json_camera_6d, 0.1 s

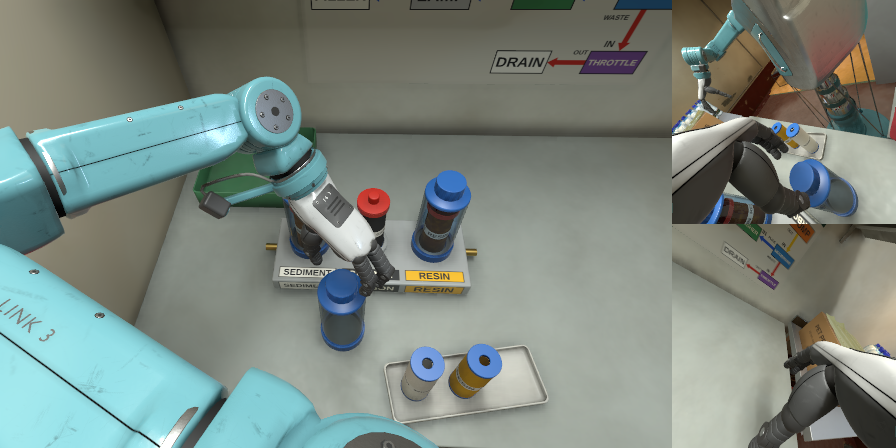R 523 119 406, 2 58 82, 53 -70 48, 96, tips 15 -12 123, 21 106 124, 4 106 125. L 7 61 518, 3 58 82, -85 -42 32, 61, tips 15 -9 124, 21 -85 126, 4 -85 125. Base. Camera 671, -2 -58 -82
{"right": {"position": [0.523, 0.119, 0.406], "rotation": [-0.847, -0.423, 0.324, 0.532, -0.698, 0.479], "gripper": 0.096, "thumb": [0.015, -0.012, 0.123], "index": [0.021, 0.106, 0.124], "middle": [0.004, 0.106, 0.125]}, "left": {"position": [0.007, 0.061, 0.518], "rotation": [-0.532, 0.700, -0.477, -0.846, -0.423, 0.324], "gripper": 0.061, "thumb": [0.015, -0.009, 0.124], "index": [0.021, -0.085, 0.126], "middle": [0.004, -0.085, 0.125]}, "base": [0.000, 0.000, 0.000]}

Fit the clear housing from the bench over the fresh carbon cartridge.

{"right": {"position": [0.523, 0.119, 0.406], "rotation": [-0.847, -0.422, 0.324, 0.532, -0.698, 0.479], "gripper": 0.096, "thumb": [0.015, -0.012, 0.123], "index": [0.021, 0.106, 0.124], "middle": [0.004, 0.106, 0.125]}, "left": {"position": [0.006, 0.067, 0.526], "rotation": [-0.532, 0.700, -0.477, -0.847, -0.423, 0.324], "gripper": 0.057, "thumb": [0.015, -0.013, 0.124], "index": [0.021, -0.083, 0.126], "middle": [0.004, -0.082, 0.125]}, "base": [0.000, 0.000, 0.000]}
